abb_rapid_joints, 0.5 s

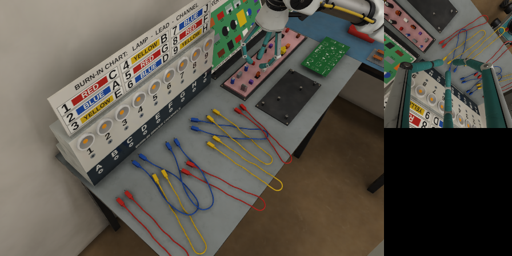R joints 67 71 -47 117 86 -111 -56, 497 -425 322, 9 -6 -99, -14 99 -7, 25, tips 0 -19 199, 16 10 200, -16 10 200. Torso joints 452. Base. Camera 266 264 957, 32 -48 -82, -82 -57 1
MoveAbsJ [67.1,70.9,-47.0,117.3,86.2,-110.6,-56.3], vmax, fine, tool0;
g_MoveTo 25.0;
Set_thumb [0.0,-19.1,199.4];
Set_index [16.2,9.6,199.8];
Set_middle [-16.2,9.5,199.8];
Set_torso [452.1];
Set_base [0.0,0.0,0.0];

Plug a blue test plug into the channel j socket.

MoveAbsJ [47.0,53.4,-35.9,115.8,63.1,-105.1,-62.2], vmax, fine, tool0;
g_MoveTo 25.2;
Set_thumb [0.0,-18.5,199.9];
Set_index [16.5,9.6,199.9];
Set_middle [-16.5,9.7,199.9];
Set_base [0.1,-0.3,0.0];
